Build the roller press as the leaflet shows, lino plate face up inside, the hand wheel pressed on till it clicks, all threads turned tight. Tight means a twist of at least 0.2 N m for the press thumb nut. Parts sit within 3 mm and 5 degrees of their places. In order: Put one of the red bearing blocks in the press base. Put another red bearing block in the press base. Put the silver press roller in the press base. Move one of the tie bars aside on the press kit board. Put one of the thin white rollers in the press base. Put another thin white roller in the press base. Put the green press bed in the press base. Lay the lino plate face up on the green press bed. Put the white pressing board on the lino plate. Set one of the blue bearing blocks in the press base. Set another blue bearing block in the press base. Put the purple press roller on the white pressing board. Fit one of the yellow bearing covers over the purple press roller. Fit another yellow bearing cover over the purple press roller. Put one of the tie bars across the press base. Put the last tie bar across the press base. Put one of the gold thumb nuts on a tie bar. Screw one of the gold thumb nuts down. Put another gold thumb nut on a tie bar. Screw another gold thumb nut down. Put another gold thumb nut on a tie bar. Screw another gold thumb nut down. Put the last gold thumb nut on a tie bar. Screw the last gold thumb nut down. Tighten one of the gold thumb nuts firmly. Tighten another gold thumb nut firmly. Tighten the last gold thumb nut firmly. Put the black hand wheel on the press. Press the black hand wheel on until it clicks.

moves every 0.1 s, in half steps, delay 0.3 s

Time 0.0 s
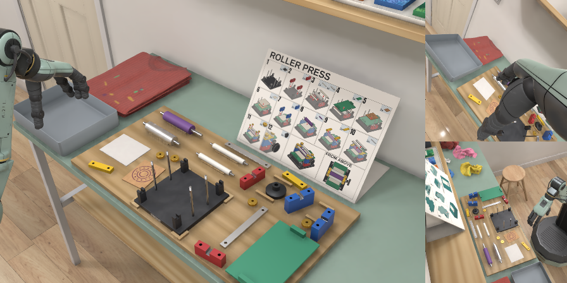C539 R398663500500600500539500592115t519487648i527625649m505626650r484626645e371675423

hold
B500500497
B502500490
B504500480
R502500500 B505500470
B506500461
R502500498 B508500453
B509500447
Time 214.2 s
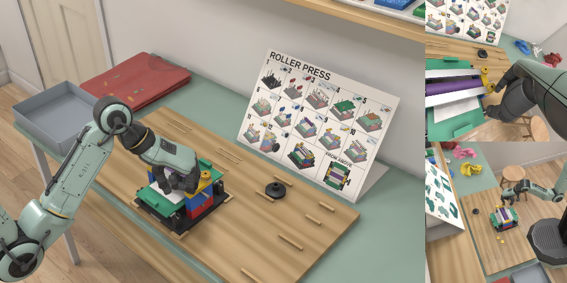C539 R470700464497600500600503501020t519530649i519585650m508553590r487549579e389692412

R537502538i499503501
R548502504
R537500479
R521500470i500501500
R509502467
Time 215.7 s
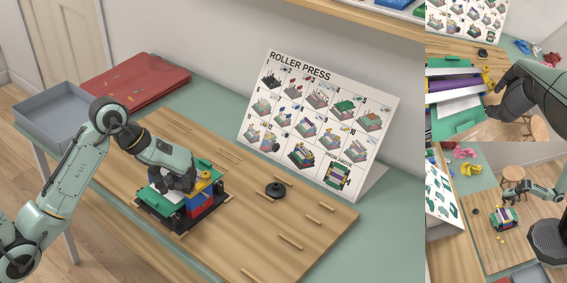C539 R469700464497600500600503501018t519530649i520583650m508553589r487549579e389692412

hold
hold
Ri500501500
R506500518
R517500546
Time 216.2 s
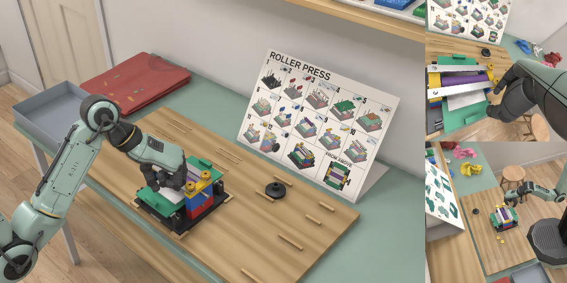C539 R465700466497600500600503501017t519530649i520581650m508553590r487549579e388692411

R530500549
R543502521
R543502491
R528500475
R514500470
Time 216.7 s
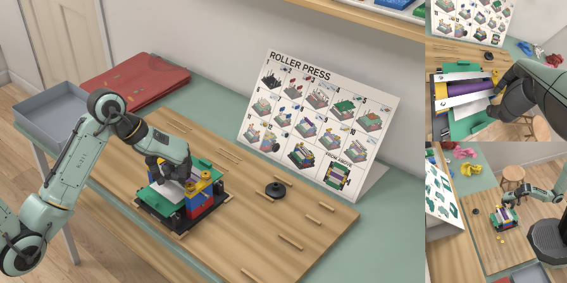C539 R468700473496600500600504501017t519530649i520581650m508553590r487549579e392691417

R505502466
R495502464i498498499
R486500470i498495499
R476500481i499493499
R468500487i500492499
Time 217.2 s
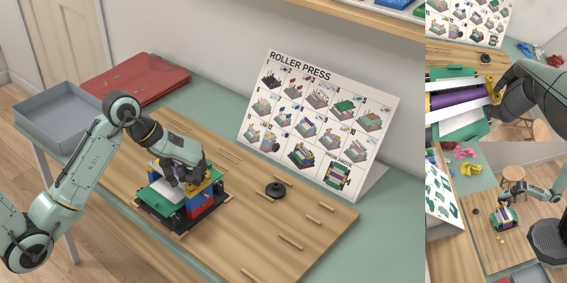C539 R476700469497600500600503502020t519530649i521586651m508553590r487549579e395691416

R460498498i500491499
R455498511i500490498
R467500532i500491498
R496500556i500498500
R526500550i499503501
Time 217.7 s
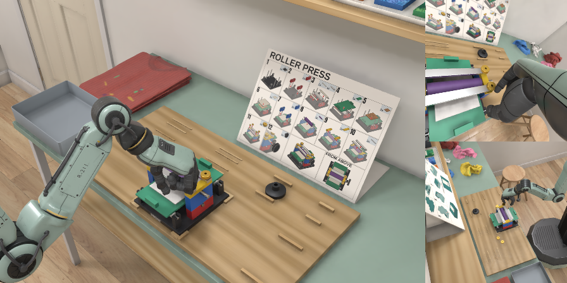C539 R470700464497600500600503501020t519530649i519585651m508553589r487549579e389692412

R545502520
R543502491
R528500475i500501500
R514500470i500502500
R509502469
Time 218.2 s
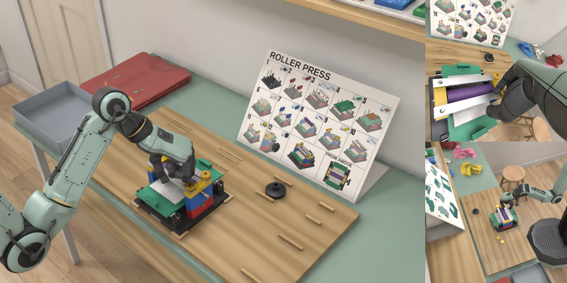C539 R471701473496600499600504501017t519530649i520580650m508553590r487549579e394691418

R500502469i498499499
R492500472
R487500475i499495499
R485498474i499494499
R476498477i500493499
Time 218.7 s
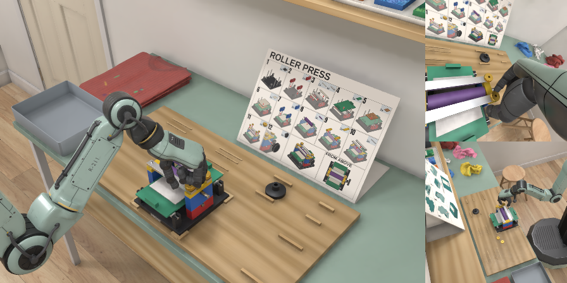C539 R476701468496600500600504502020t519530649i520586651m508553590r487549579e394691416

R466498487
R460500504i500499500
R462500523i500501500
R479500543
R504502560
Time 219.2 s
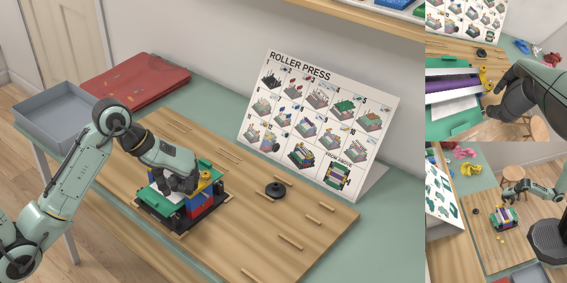C539 R471700462497600500600503501017t519530649i520580650m508553589r487549579e389692411

R528502551
R543502519
R543500491
R530500476
R517500469i499503501
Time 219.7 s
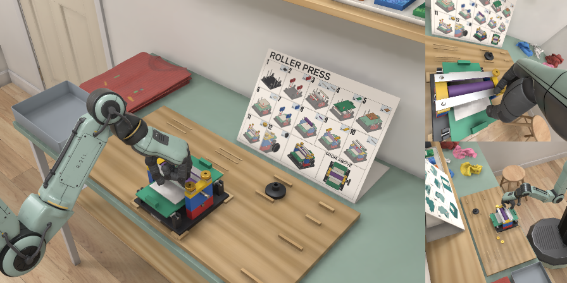C539 R468700473497600500600503501017t519530649i520581650m508553590r487549579e392691417

R507500467i498502501
R495502466
R486502468i498496499
R477500473i499493499
R472498478i500492499
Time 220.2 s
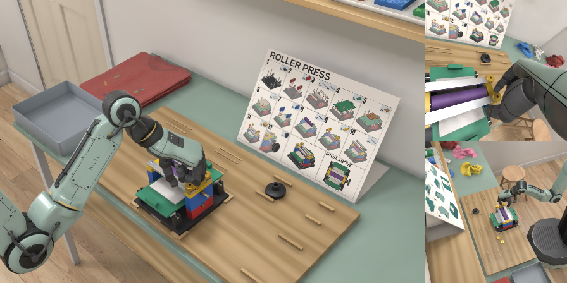C539 R476700469497600500600503502020t519530649i521586651m508553590r487549579e395691416

R465498491i500491499
R454498513i500494499
R461500522i500498499
R481500512i500501500
R495500503i499503500
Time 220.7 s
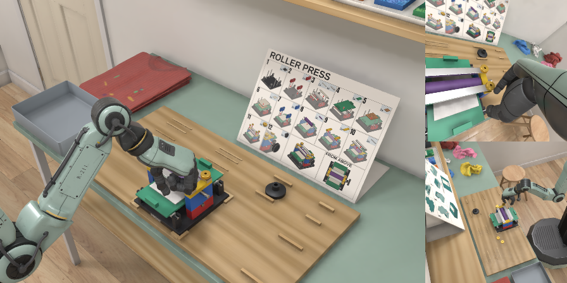C539 R470700463497600500600503501018t519530649i520581650m508553589r487549579e389692412

hold
Ri500502500
R501490504i500501500
R499470514500498500500
R498464538500496498500
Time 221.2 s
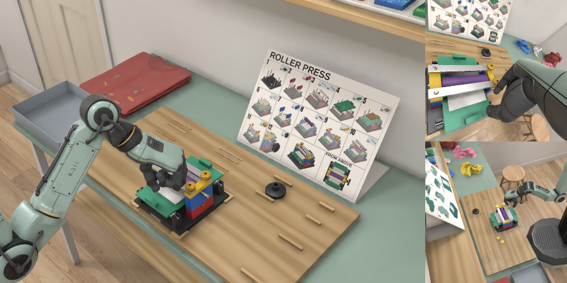C539 R465700466497600500600503501017t519530649i520581650m508553590r487549579e388692411

R498476575500492498500
R497492602498488498500
R495504609501488496500
R495510609501488496500
R495512609503488497500
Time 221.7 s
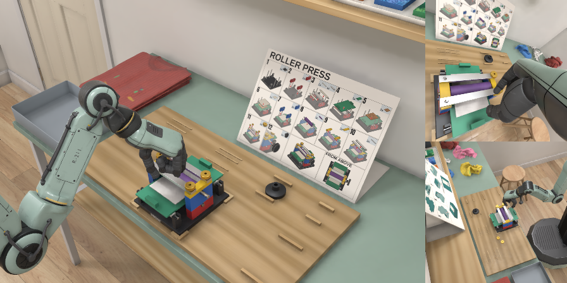C539 R465694475498600500600502505018t519530649i520582650m508553590r487549579e393691418

R495512611503486497500
R495512611503486497500
R496524605503488497500
R496544595503490497500
R497566571503492497500
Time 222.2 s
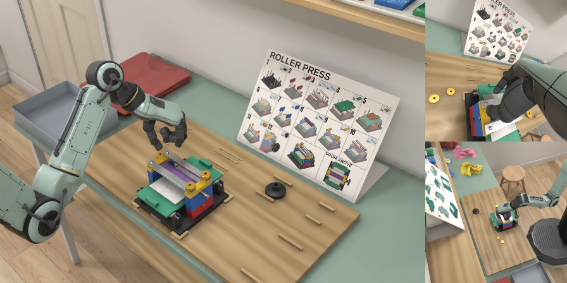C539 R464697505501600499599499516018t519530649i520582650m508553590r487549579e397686434

R498590538
R499590512504498499500
R500572502
R500544498
R500520498
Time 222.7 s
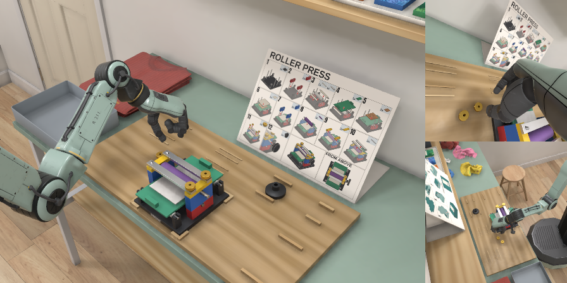C539 R463711527503600499597497524018t519530649i520582650m508553590r487549579e398683442

hold
hold
hold
hold
hold
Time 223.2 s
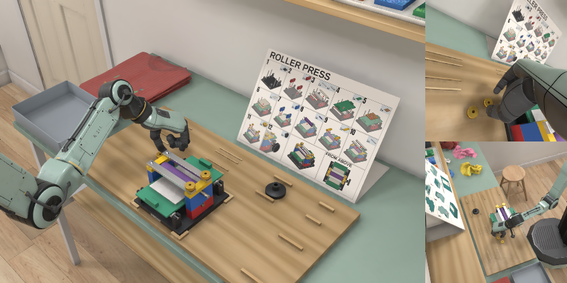C539 R463722527504600501597496525018t519530649i520582650m508553590r487549579e396684440

R502500498
hold
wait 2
R498516500
R498532500
R500536500
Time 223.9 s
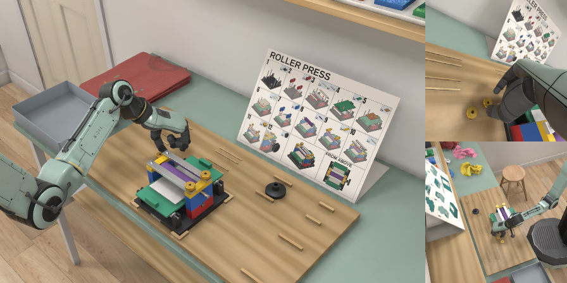C539 R463722527504600501597496525018t519530649i520582650m508553590r487549579e396684439

R500528500
R500514498
hold
hold
R500502500t500502500i500499500
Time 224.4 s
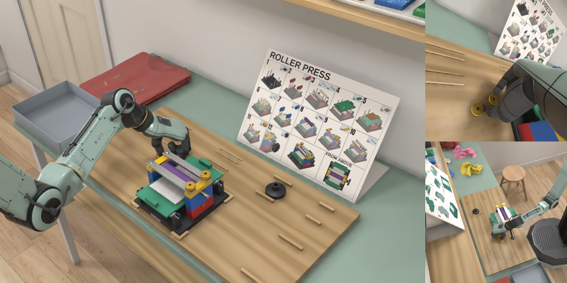C539 R463729527503600501597496525018t519530649i520582650m508553590r487549579e396685438

Rt500505500i500496500
hold
Rt500505500i500496500
Rt500505500i500496500
Rt500505500i500496500
Rt500506500i500495500
Rt500504499i500497499
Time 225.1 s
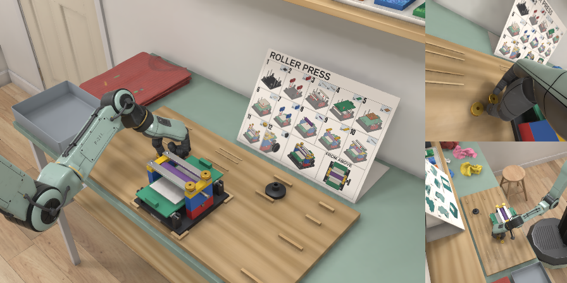C539 R463728527503600501597497525012t519534649i521578650m508553590r487549579e396685438

Rt501508498i501493498m500500497r500500498
Rt501513496i502488496m500500496r500500496
hold
Rt501514496i502487496m500500496r500500497
R500500500m500500496r500500497
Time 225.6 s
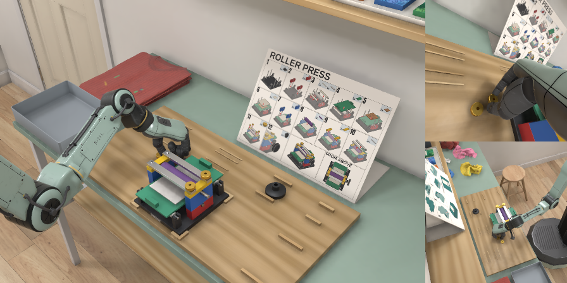C539 R463728527503600501597497525009t519536649i521575650m508553588r487549578e396685438

R502488500r500500497
R502470500m500500496r500501497
R500446500r500501497
R499428496m500500496r500501497
R499418484500504500500
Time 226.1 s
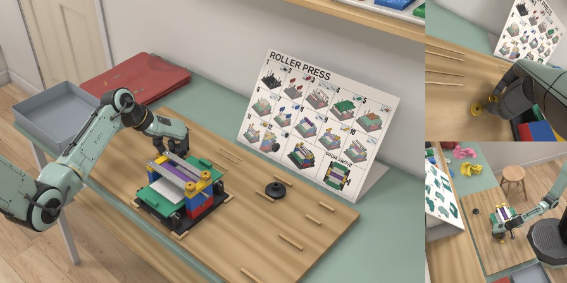C539 R463727527503600501597496525008t519537649i521575650m508553582r487549573e396685438

R499416467500510500500t502514496m500500497r500501497
R499422449498514500500
R498434432498520502500
R498446424498522502500
R499460426498522500500
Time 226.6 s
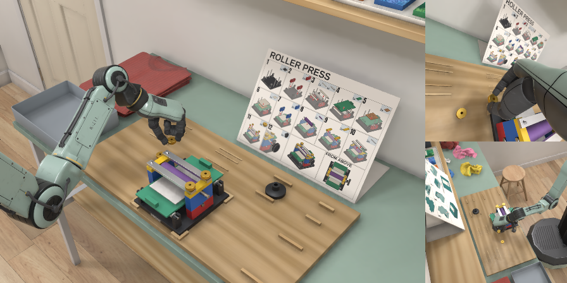C539 R463707522504600502598496520008t519537649i521575650m508553577r487551568e397684440

R498480442498516500500
R498498461498512502500
R500506480
hold
hold
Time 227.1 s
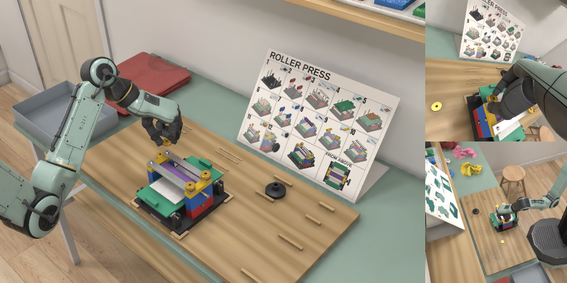C539 R462696504504600501600496503008t519537649i521575650m508553577r487551567e396686435

hold
R498506500
R498514500
R498516500
R500514500
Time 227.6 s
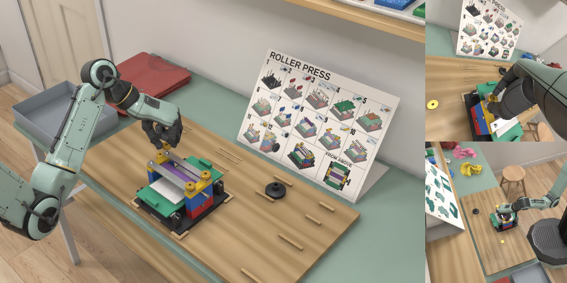C539 R462697503504600500600496501008t519537649i521575650m508553577r487551567e395686434

hold
R500502498
hold
hold
R500502500t501507498i501494498
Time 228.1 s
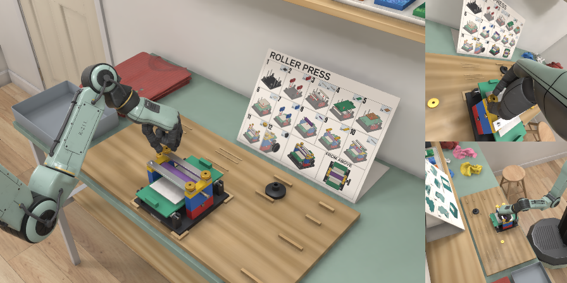C539 R462700503504600500600496501008t519537649i521575650m508553577r487551567e395687433

Rt499500500i500499500
Rt500499500i500501500
hold
Rt500499500i500501500
hold
Rt500495500i499505500m500500501r500500501
Rt500495500i499505500m500499506r500498506
Rm500499505r500497507
Rt500499500i500501500m500497506r500498508
R500498492501500504500m500500507r500500506
R500496480500500510500r500500504
